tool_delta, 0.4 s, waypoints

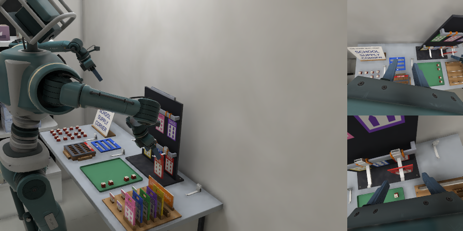R -48 708 1444, 41 86 30, 58 0 -82, 88. L -372 450 1793, 54 82 20, 34 0 -94, 40. Base. Camera 866, 2 34 94, 100 -7 0

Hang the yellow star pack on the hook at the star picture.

R449632426500499500500 L500500500 B500500500
